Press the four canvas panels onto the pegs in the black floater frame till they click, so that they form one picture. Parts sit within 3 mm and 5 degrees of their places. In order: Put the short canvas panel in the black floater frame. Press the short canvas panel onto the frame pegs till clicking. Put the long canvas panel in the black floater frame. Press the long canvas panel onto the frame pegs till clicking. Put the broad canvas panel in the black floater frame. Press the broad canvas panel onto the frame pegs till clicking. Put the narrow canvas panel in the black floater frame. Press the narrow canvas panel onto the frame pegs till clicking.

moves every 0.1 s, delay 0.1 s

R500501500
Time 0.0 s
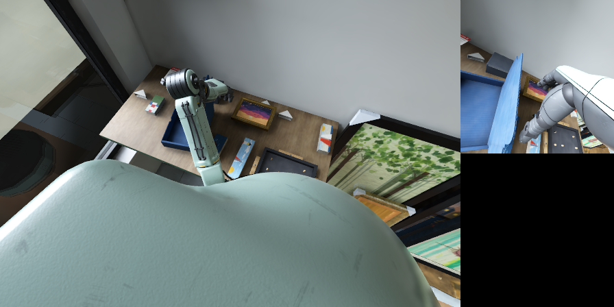C564 R482659377500600500558500581115t519487648i527625649m505626650r484626645e492655286

Rm500498500
Ri497500500m500477498r500488501
Ri495500500m501448482r500451492
Ri493500499m502435455r502430465
Rm502452449r503439438
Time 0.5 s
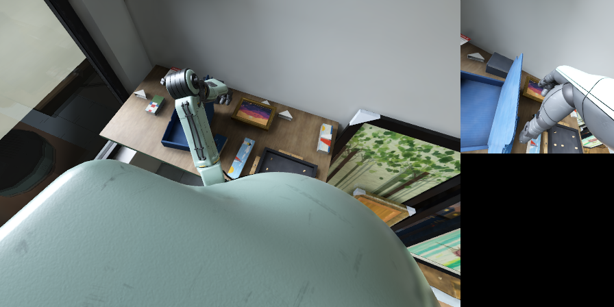C564 R482659377500600500558500581099t519487648i524624649m506586640r483593643e492655286

Rm502479463r504471444
Rm501495485
Rm501498492
Rm500500495
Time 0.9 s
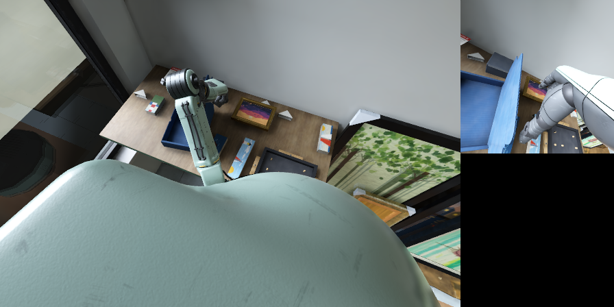C564 R482659377500600500558500581081t520487647i520621650m508553595r487548581e492655286

Rm500500496r500500499 B500500498
B500500493
B500500486
B500500479
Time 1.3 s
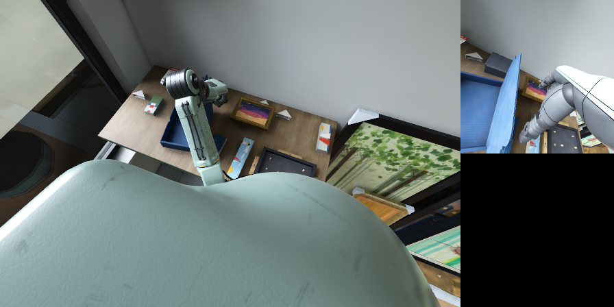C564 R482659377500600500558500581080t520487647i520621650m508552590r487548580e492655286

R501501500 B500500472
B500500466
R501501500 B500500461
B500500455
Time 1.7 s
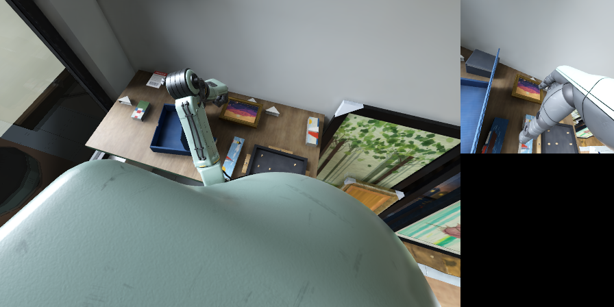C564 R483659377500600500558500581080t520487647i520621650m508552590r487548580e491655286

R501501500 B500500450
B500500446
B500500442
B500500439
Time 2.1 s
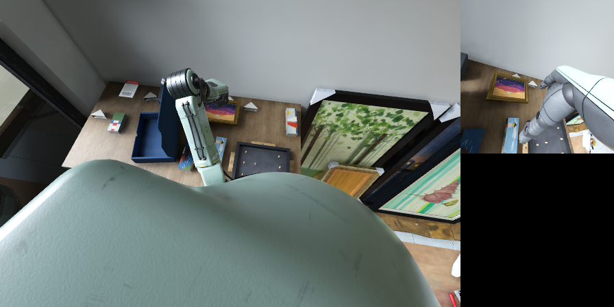C564 R483659378500600500558500581080t520487647i520621650m508552590r487548580e491655286

B500500436
B500500434
B500500433
B500500433
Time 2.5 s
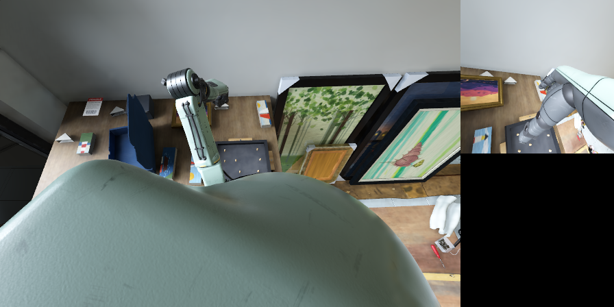C564 R483659378500600500558500581080t520487647i520621650m508552590r487548580e491655286

B500500433
B500500434
B500500435
B500500438
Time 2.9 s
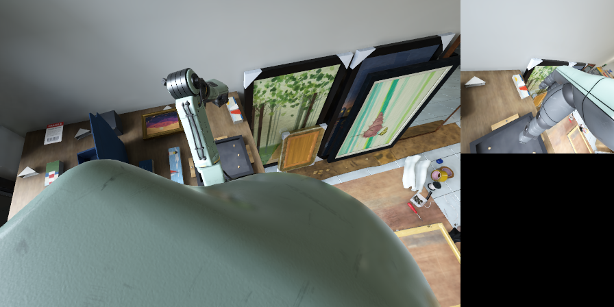C564 R483659378500600500558500581080t520487647i520621650m508552590r487548580e491655286

B500500442
B500500445
B500500449
B500500454
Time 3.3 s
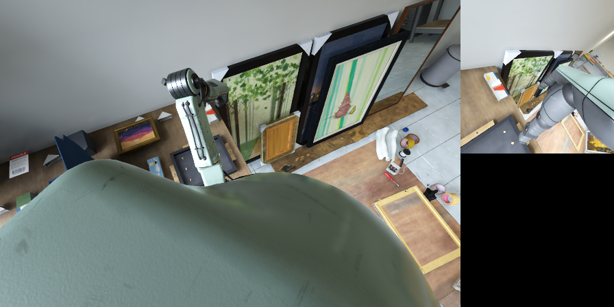C564 R483659378500600500558500581080t520487647i520621650m508552590r487548580e491655286

B500500460
B500500465
B500500471
B500500478
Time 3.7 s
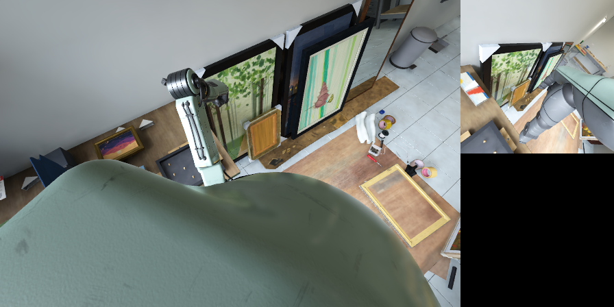C564 R483659378500600500558500581080t520487647i520621650m508552590r487548580e491655286

R499501500 B500500484
R498501499 B500500491
B499500497
R500501500 B494500500
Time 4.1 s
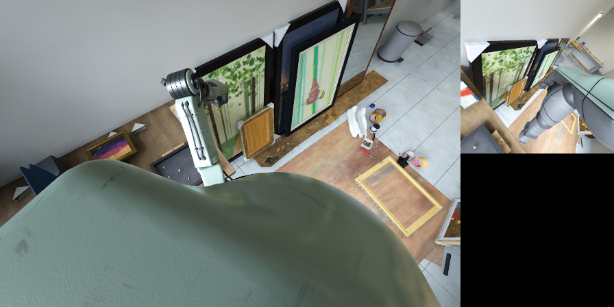C564 R482659377500600500558500581080t520487647i520621650m508552590r487548580e492655286

B485500501
B476500501
B468500500
B461500500
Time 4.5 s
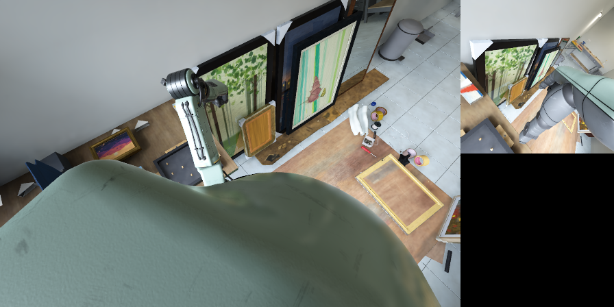C564 R482659377500600500558500581080t520487647i520621650m508552590r487548580e492655287

B454500500
B449500500
B445500500
B442500501
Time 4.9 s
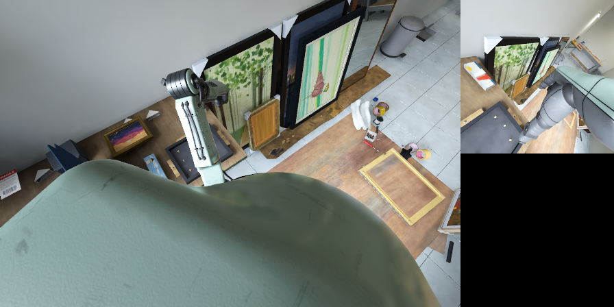C564 R482659377500600500558500581080t520487647i520621650m508552590r487548580e493655288

B440500501
B439500500
B440500500
B442500500
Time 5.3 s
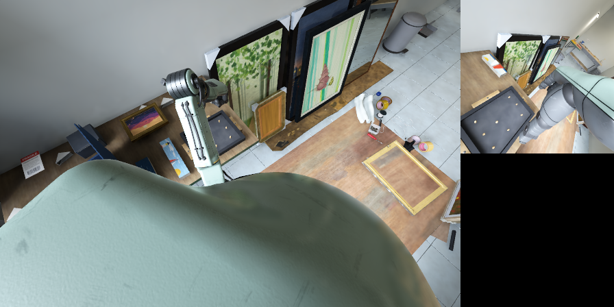C564 R483659377500600500558500581080t520487647i520621650m508552590r487548580e494655289

B446500500
B451500500
B457500500
B463500500
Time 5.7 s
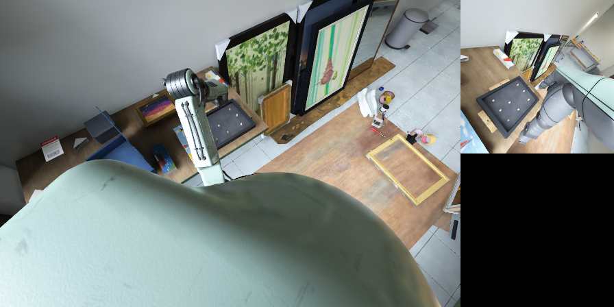C564 R483658378500600500558500581080t520487647i520621650m508552590r487548580e494655289

B470500500
B479500500
B488500500
hold
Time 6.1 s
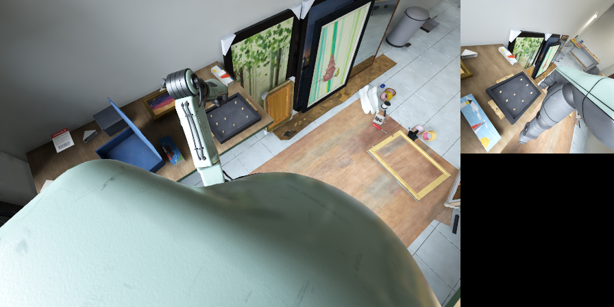C564 R483658378500600500558500581080t520487647i520621650m508552590r487548580e493655288

hold
hold
hold
hold
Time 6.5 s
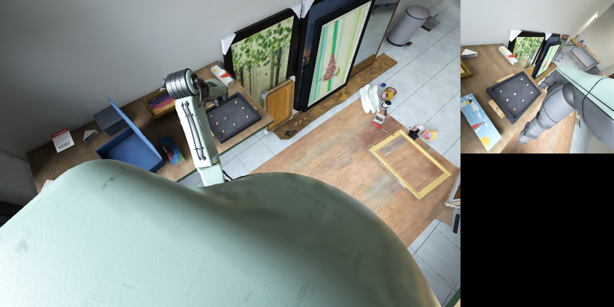C564 R482659377500600500558500581080t520487647i520621650m508552590r487548580e492655286

hold
hold
hold
R500502500
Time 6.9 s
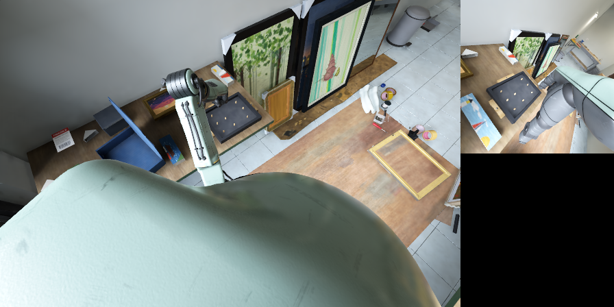C564 R482659377500600500558500581080t520487647i520621650m508552590r487548580e492655286

R500506500e499505502
R500514500e499513502
R500521500e500519501
R500526500e500521499
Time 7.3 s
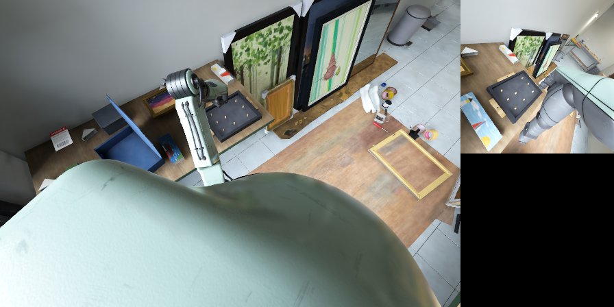C564 R483659378500600500558500581080t520487647i520621650m508552590r487548580e492654287

R500527500e500521499
R500523500e500520501
R500520500e499519502
R500520500e499519502
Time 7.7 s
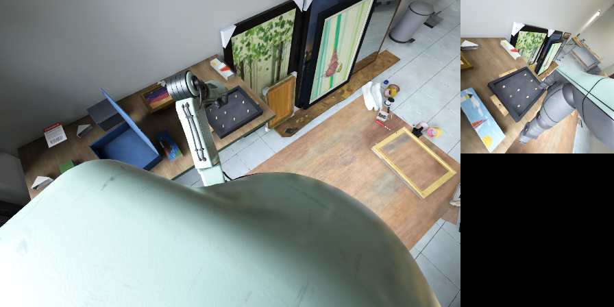C564 R482660378500600500558500581080t520487647i520621650m508552590r487548580e492654286

R500521500e500520501
R500521500e499519501
R500517500e499518503
R500510499e498514505
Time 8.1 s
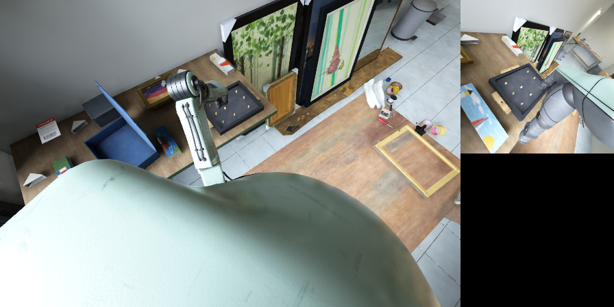C564 R482660377500600500558500581080t520487647i520621650m508552590r487548580e492654285

hold
hold
hold
hold
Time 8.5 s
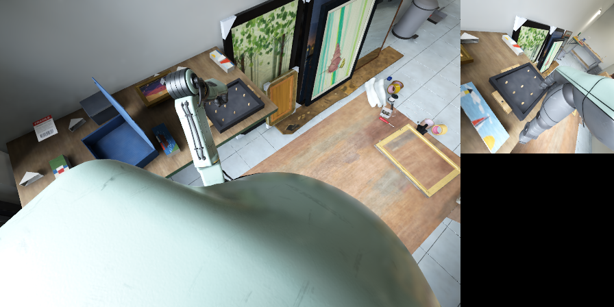C564 R482658377500600500558500581080t520487647i520621650m508552590r487548580e492655286

hold
R491496499499494499500t500503501i500497500
R481491497499486498500t500507501i500494500
R472485495500480497500t500510501i500492500
R465481493500475496500t500511500i500494499
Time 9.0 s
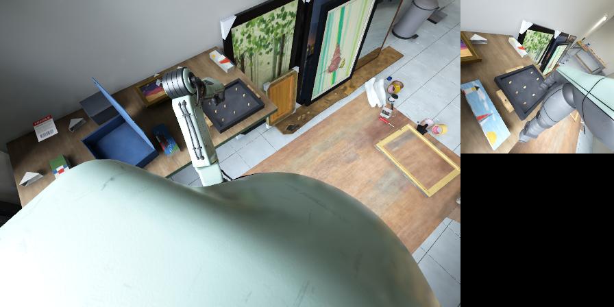C564 R478656377502600499550500587075t520490648i520616651m508552590r487548580e491654287

R458477492502471495500t500510500i500493499
R454474491504468495500t500506500i500496500
R453473490505467496500t500505500i500496500
R453473489507468496500t500504500i500496500
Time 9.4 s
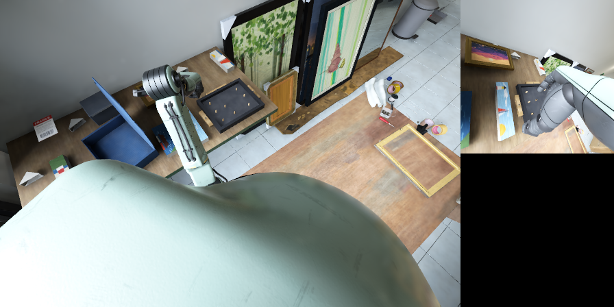C564 R461646373509599505508494600058t520502649i520607650m508552590r487548580e485653287

R454473489510469496500t500516500i500483500m500500497r500500498
R454474488512469497500t500502500i499500500m500500499r499500500
R454474488513470498500m500500501
R453474488515471498500m500500502r500500501
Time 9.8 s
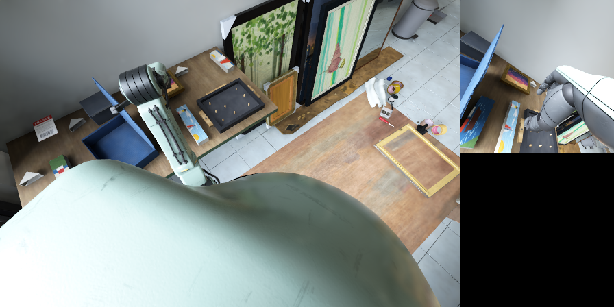C564 R440633369510597524460482590042t520513649i520596650m508552588r487548579e480652287

R452475487517472499500m500500501
R452477487518473500500
R452479486519473500500
R451482485519474500500
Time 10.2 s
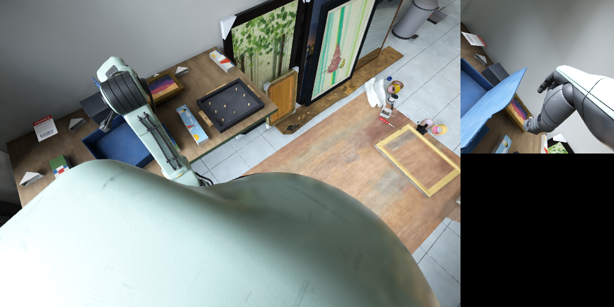C564 R418621365498587549426465558053t520507649i519605650m508552590r487548580e476652284

R448488484518475500500
R446493484517475499500
R444501483514475497500
R444509482511477496500
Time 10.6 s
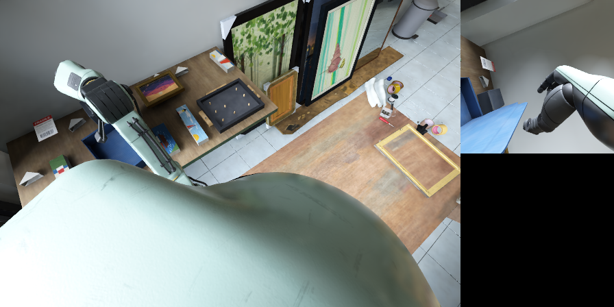C564 R394614359477571566411457515053t520507649i519605650m508552590r487548580e473652281

R446519481506479493500
R448527480502480490500
R451534481499482488500
R455539482497484487500
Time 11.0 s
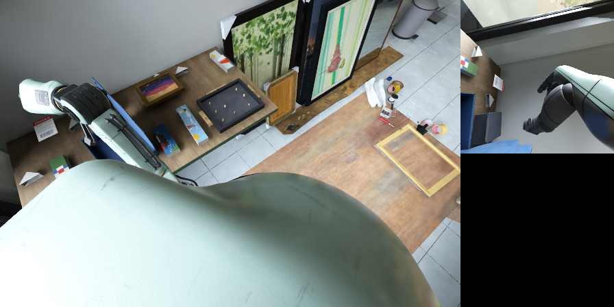C564 R370620350464568564407468481053t520507649i519605650m508552590r487548580e466648282

R459543482496485487500
R461546481495486487500
R463547481494488488500
R465549482495489489500
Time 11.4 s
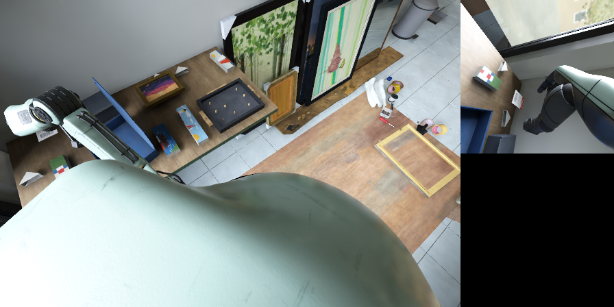C564 R351639341465578553409486461053t520507649i519605650m508552590r487548580e455642284

R467550482496489491500
R470549483497490493500
R473547484498491495500
R477544485498492497500
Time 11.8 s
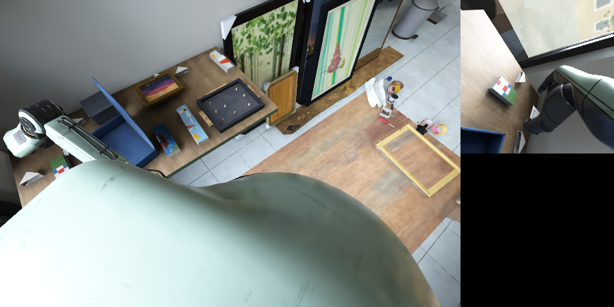C564 R336660333470585543415497447053t520507649i519605650m508552590r487548580e446635284

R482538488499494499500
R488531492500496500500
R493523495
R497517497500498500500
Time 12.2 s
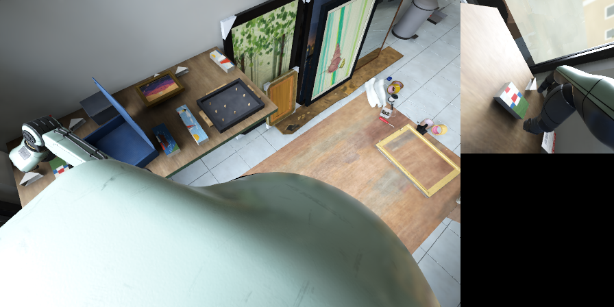C564 R327676327469587539421499439053t520507649i519605650m508552590r487548580e441630284

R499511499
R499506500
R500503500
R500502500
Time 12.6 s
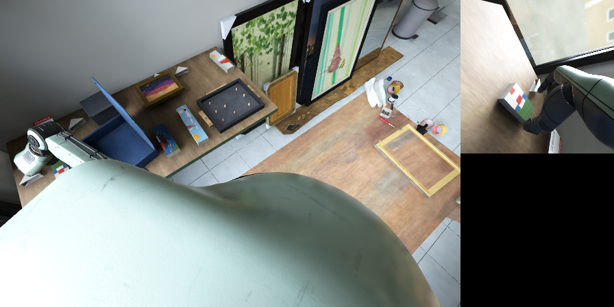C564 R326681326468587539422499437053t520507649i519605650m508552590r487548580e440629284

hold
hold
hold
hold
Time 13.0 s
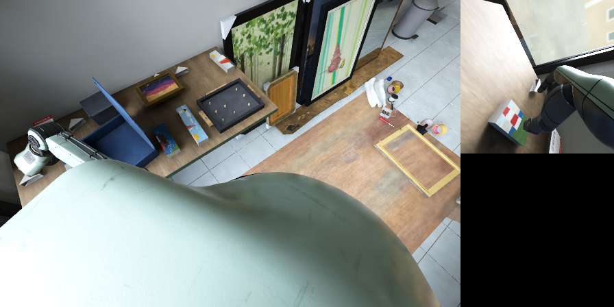C564 R326681326468587539422499437053t520507649i519605650m508552590r487548580e440629284

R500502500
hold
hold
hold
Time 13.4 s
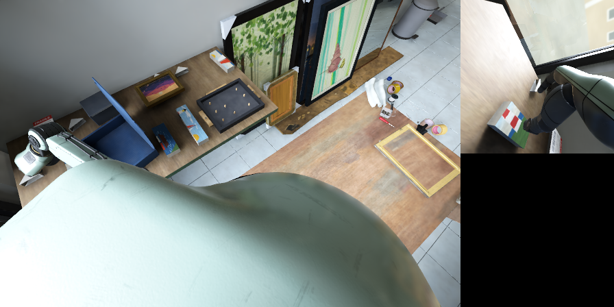C564 R326682326468587539422499437053t520507649i519605650m508552590r487548580e440629284

R502493502500500501500
R505486506500501502500
R511489515501502502500
R515496523501502502500
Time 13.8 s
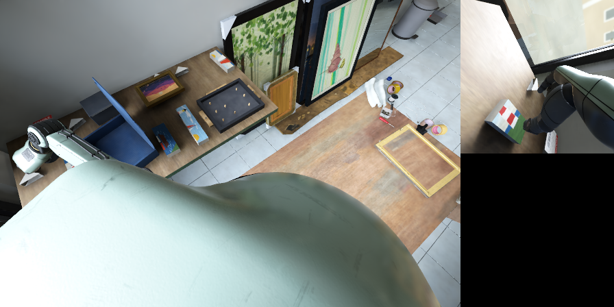C564 R327677329467586539421498438053t520507649i519605650m508552590r487548580e441630284

R514505522500502500500
R509510516499501497500
R504512508
R501510503
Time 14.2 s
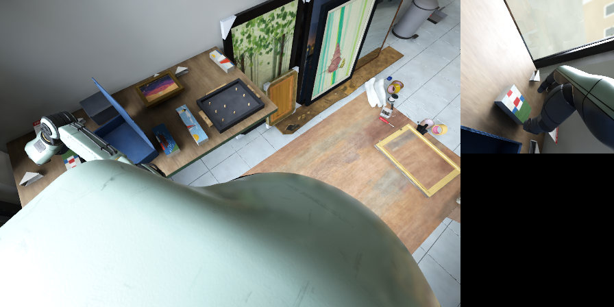C564 R332679337469586540420499440053t520507649i519605650m508552590r487548580e444630288

R501507500
R501504500
hold
hold
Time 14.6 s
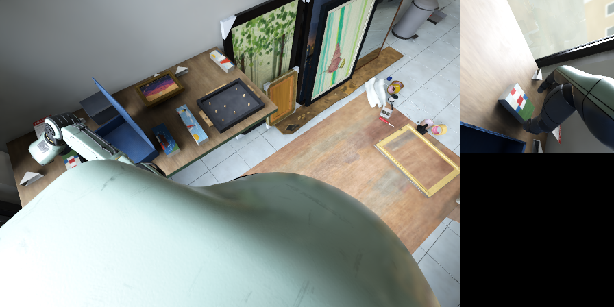C564 R333682337469586540420499440053t520507649i519605650m508552590r487548580e443630288

hold
R500512500499501500500t500504500i501498500
R500522500t500506500i501496500
R500524500i500496500
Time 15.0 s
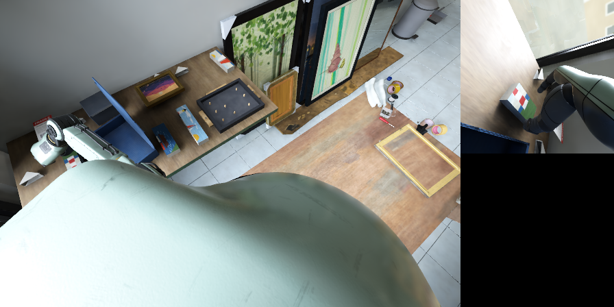C564 R333685337470587539420499440051t520509649i519604650m508552590r487548580e443630289

R500519500t500505500i500496500
R500514500t500504500i500496500
R500509500t500504500i500496500
R500504500t500504500i500495500
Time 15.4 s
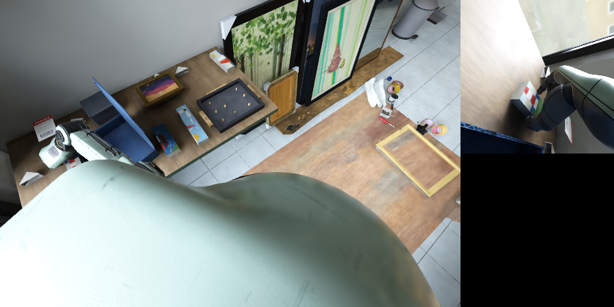C564 R333693337469587539420499441042t520515649i520599650m508552590r487548580e443629289

Rt500504500i500495500
Rt500504500i500495500
Rt500504500i500495500
Rt500504500i500495500
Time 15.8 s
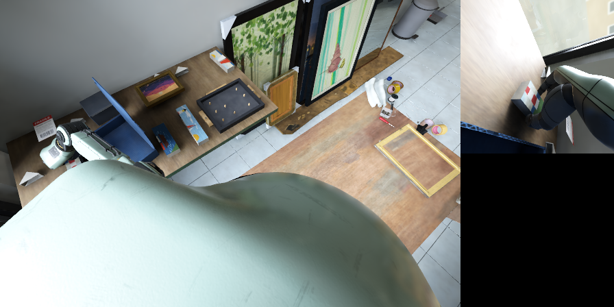C564 R333693337469587539420499440034t520520649i520593650m508552590r487548580e443629289

Rt500499500i500499500
Rt500503499i500496499m500500499r500500499
Rt501507499i501492499m500500496r500500497
Rt501510499i501490499r500500496
Rm500500496
Rt500511499i501490499m500500496r500500497
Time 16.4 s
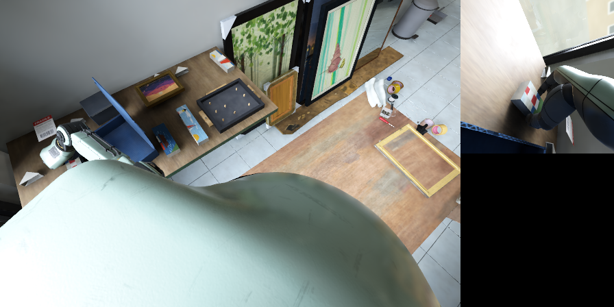C564 R333693337469587539420499440032t520520648i520591650m508552586r487548576e443629289

R500497500m500500496r500500497
R500492500m500500496r500500497
R500484500m500500496r500501497
R501477500m500500496r500501497
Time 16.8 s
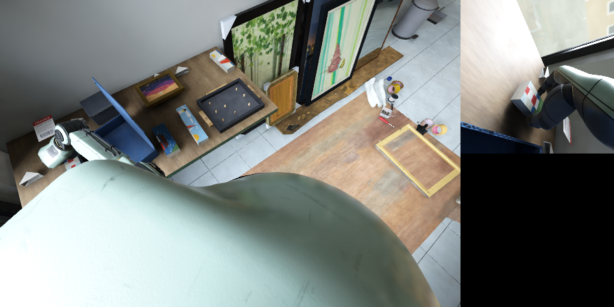C564 R333690337469587539420498440032t520521649i520591650m508552581r487548573e443629289

R504468502
R508461504500502499500m500501497r500501497
R515455508500504499500
R521452511500505500500
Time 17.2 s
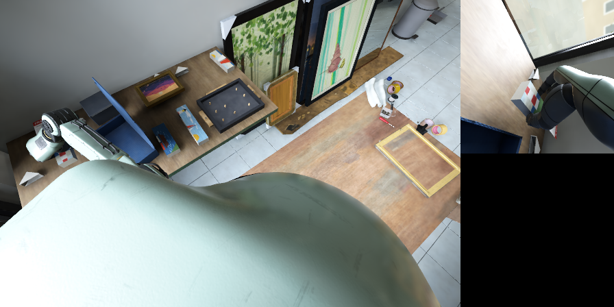C564 R336675338470587540419499442032t520521649i520591650m508553577r487550569e445631288

R527451514500506500500m500501499r500501498
R532451516500508500500
R534451518500509500500
R536453518500510500500
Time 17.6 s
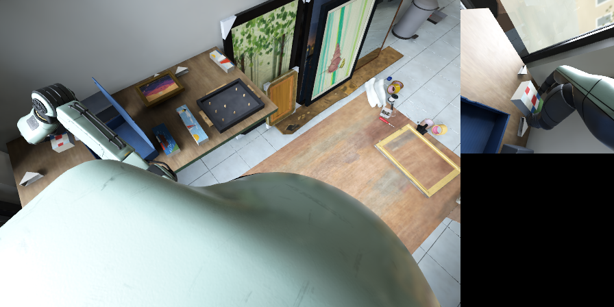C564 R348652345473586543413498451033t519521649i520591650m508554576r487551567e450635290

R538454518500511501500
R540456519501512501500
R542458520501514501500
R544460520501515501500
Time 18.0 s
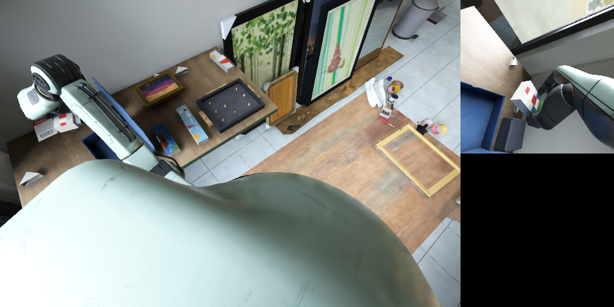C564 R365632353479585548406496466033t519521649i520591650m508554576r487551567e454635293

R546465521501518501500
R549470522500521501500
R552478522500524500500
R554486522500527500500
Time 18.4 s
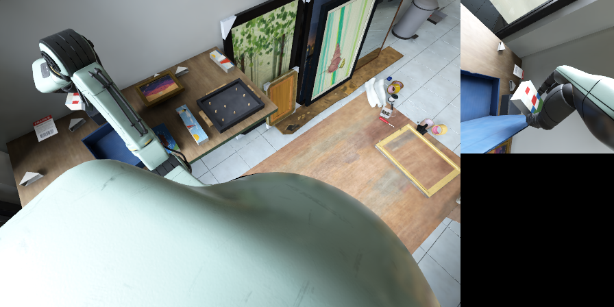C564 R387617362491584553400493494033t519521649i520591650m508554576r487551567e458635298

R554496522499529500500
R553504522499531500500
R551512521499533500500
R549518519499534499500
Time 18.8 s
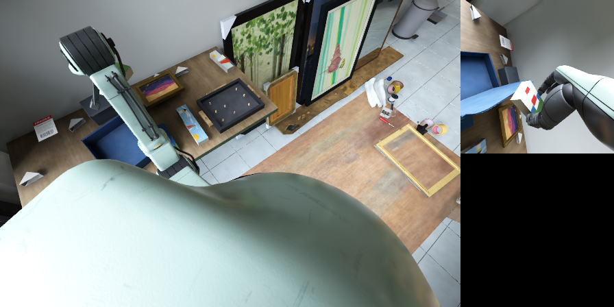C564 R411616372513585550408492538033t519521649i520591650m508554576r487551567e463638299

R547523518498534499500
R545527518498535499500
R544531518499535499500
R542533517499535498500
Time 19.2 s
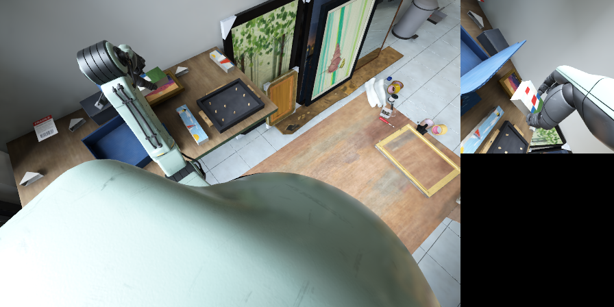C564 R433626379536587534439494579033t519521649i520591650m508554576r487551567e468642296

R541534516498534498500
R540535515499534499500
R540536515499535499500
R539537516499535499500
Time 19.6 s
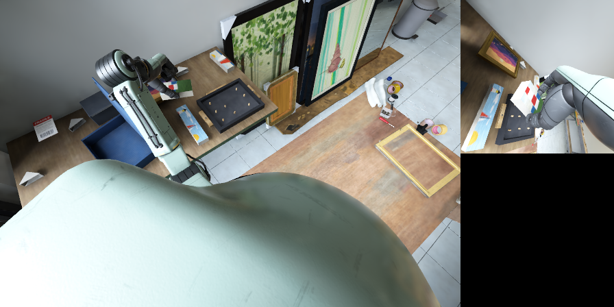C564 R451641385548587509487497599033t519521649i520591650m508554576r487551567e471644295

R539537516499534499500
R539538515499534499500
R538538514500533499500
R536537513500531499500
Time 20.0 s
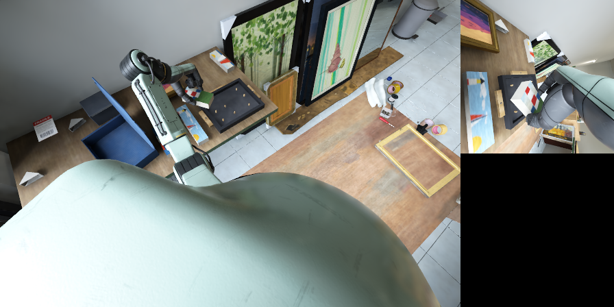C564 R468657390546587482539499592033t519521649i520591650m508554576r487551567e473641302

R534537511500529499500
R530536510500526499500
R524532508500521500500
R517527506501515500500
